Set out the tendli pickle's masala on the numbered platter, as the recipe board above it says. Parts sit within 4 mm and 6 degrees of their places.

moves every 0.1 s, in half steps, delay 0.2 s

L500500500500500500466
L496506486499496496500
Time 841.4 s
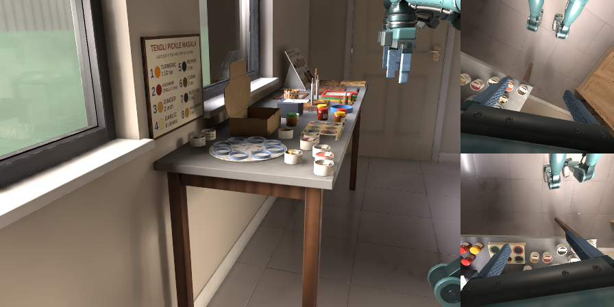C517 R633536599501600501490501400110e704494622 L610535523500600500491500400110e635493453

L490514463499488492500
L483520446500480486500
L483522442501474482500
L483522442501472480500
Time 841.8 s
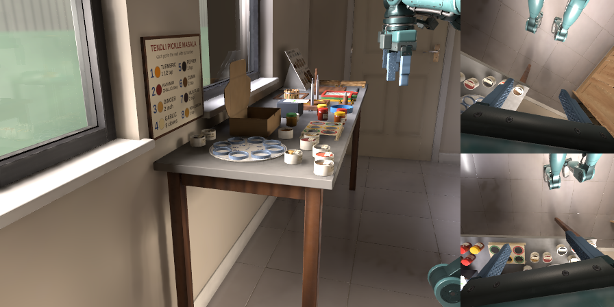C517 R633536599501600501490501400110e704494622 L609537518504600500496500400088e634494450

L485522444501472480500
L485522444503472479500e494518452
L483522444503472481500
L483520444505472481500
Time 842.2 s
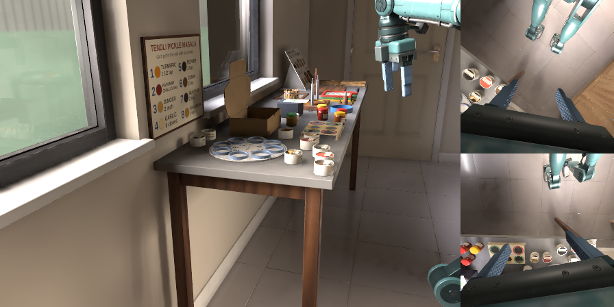C517 R633536599501600501490501400110e704494622 L605542505518598504517500401076e631499440

L483520444505472481500
L483522446507472481500
L481522446507472483500
L481520446507472483500
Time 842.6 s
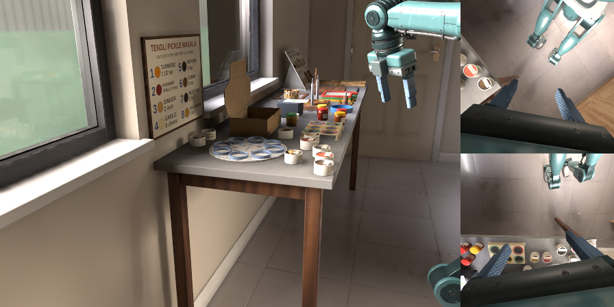C517 R633536599501600501490501400110e704495622 L602546493531594513537500407076e630503429

L481520446509472482500
L482520448512472484500e509522452
L480520449512472484500
L480518449512472484500
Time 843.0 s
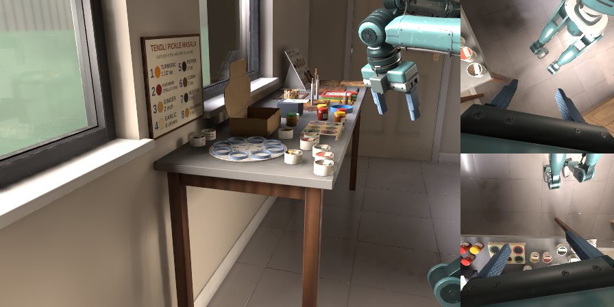C517 R633536599501600501490501400110e704495622 L598551482539588527556500417076e631510418

L479520447512472486500
L479520447514472486500
L480520449514472488500
L477520447514474488500
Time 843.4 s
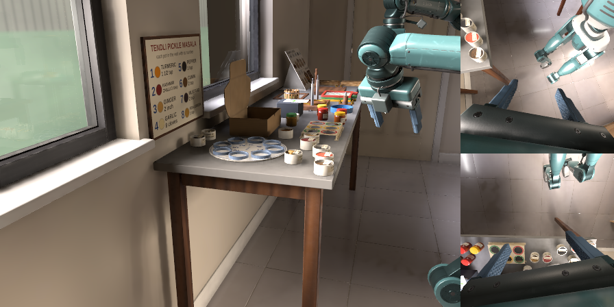C517 R633536599501600501490501400110e704494622 L594555470541581543572500431076e633516408

L475518447515476490500
L478518453511482492500
L484516462
L492510475500498500500
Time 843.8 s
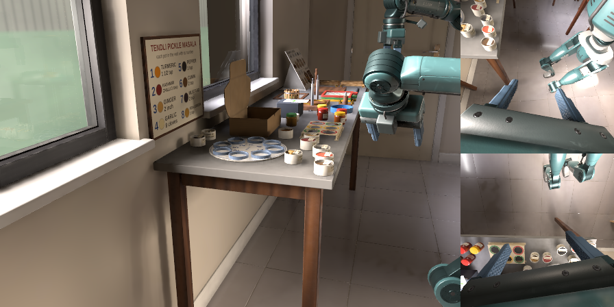C517 R633536599501600501490501400110e704494622 L589559459538572559584500446076e637523399

Le500496500
L500500498500500500500
hold
hold
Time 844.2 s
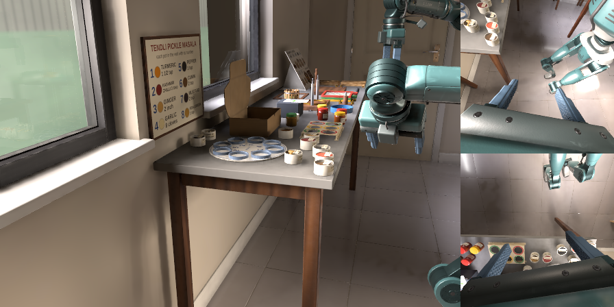C517 R633536599501600501490501400110e704494622 L587561455537571560585500447076e638525397

hold
R503500504498504500500
R503502508498508502500
R506504513496514503500
R509506517494520503500
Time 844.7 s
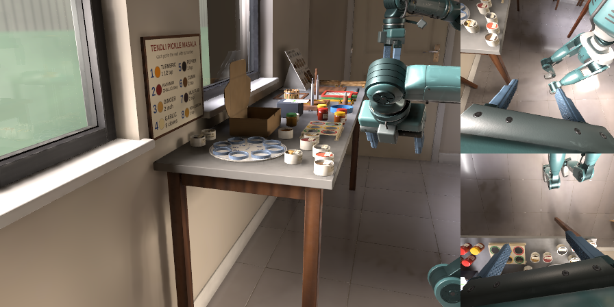C517 R634536600500600500488500401110e704495623 L587561455537571560585500447076e638524398

R512510522490526504500e527520514
R512512524489530506500
R514516524487534506500
R514520524485536505500
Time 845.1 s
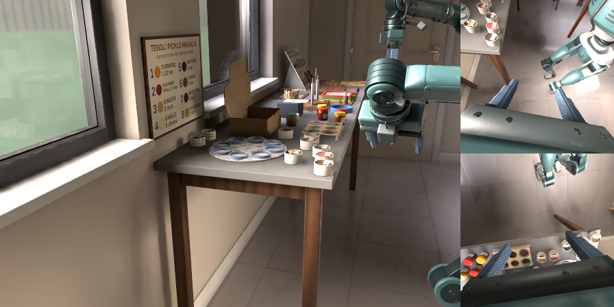C517 R636538604497600495472494404110e708498625 L587561455537571560585500447076e638524398

R512524522482538503500e527542520
R509530517480540501500
R508534509478542500500
R502538502473542498500
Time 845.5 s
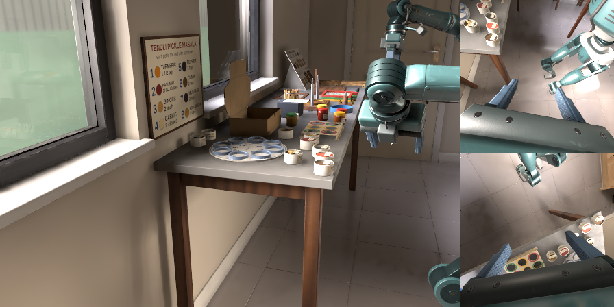C517 R638543609491598485448482417110e714507630 L587561455537571560585500447076e638524398

R495540493471540498500e508572523
R489542482471538495500e498578523
R485540470472536492500e485574519
R479538457472532488500e474572516
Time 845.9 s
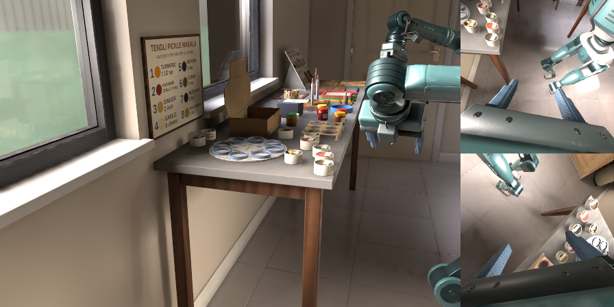C517 R638551609485594469425468442110e718521635 L587561455537571560585500447076e638524398

R473532444471528486500e464566514
R469528434473524486500
R468522424477520483500e442554505 Le500500502
R468516416481518481500e432546503
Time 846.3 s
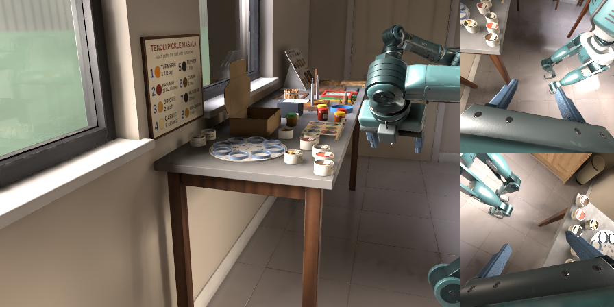C517 R633559599483587454412466468110e712536638 L587561455537571560585500447076e638524398

R468508404485516480500e420536497
R474504401489512480500e418522491
R483500404495510481500e419508487
R487498407499510482500e420494482
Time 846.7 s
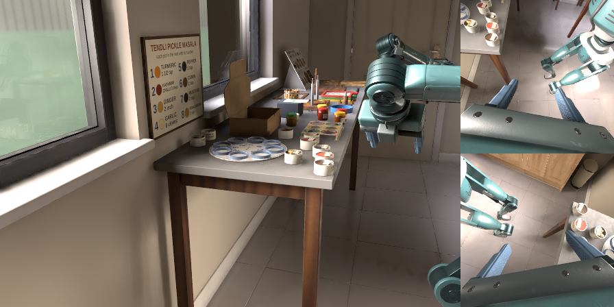C517 R627562580489583445404476483110e698546638 L587561455537571560585500447076e638524398

R492496410503510483500e424486480
R499496417508508485500e430474479
R504498424512508486500e435466474 Le500500500
R505500432514510488500e441462473
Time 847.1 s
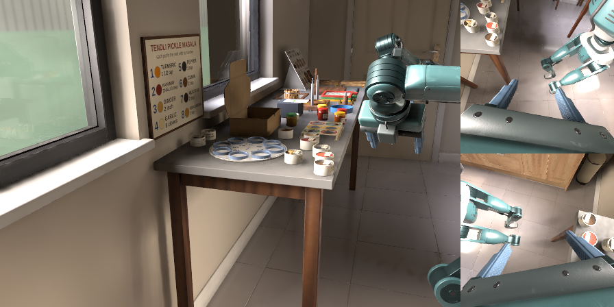C517 R624562560496584446401489490110e681546635 L587561455537571560585500447076e638524398

R507500442517510491500e447460472
R508502450517512493500e457452472
R509504458517512495500e463456473
R509504466515510495500e472456476
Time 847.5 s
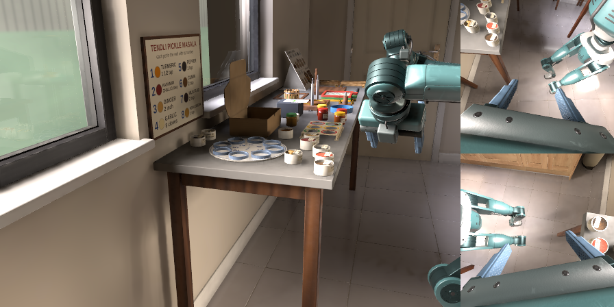C517 R625562547500589454400497495110e668538629 L587561455537571560585500447076e638524398

R508506474516510497500e476460476
R507506481514510500500e482464479
R506506485512508500500e485470480
R504504489510508498500e490474485
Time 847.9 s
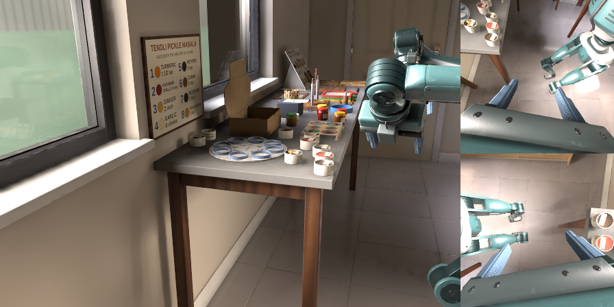C517 R627563540499594466400501503110e661528623 L587561455537571560585500447076e638524398

R503502493506506499500e494480489
R502502498504504501500
hold
R502500500
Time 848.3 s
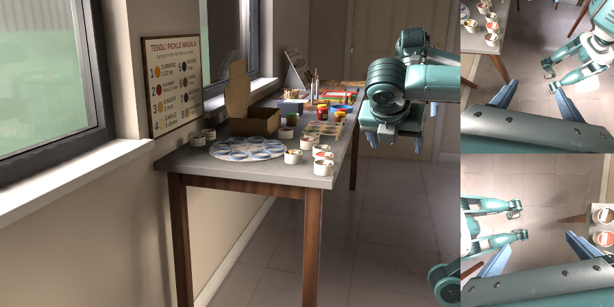C517 R628564537498596473400500509110e659522619 L587561455537571560585500447076e638524398

hold
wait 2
B502499498
B507495494
B514490489
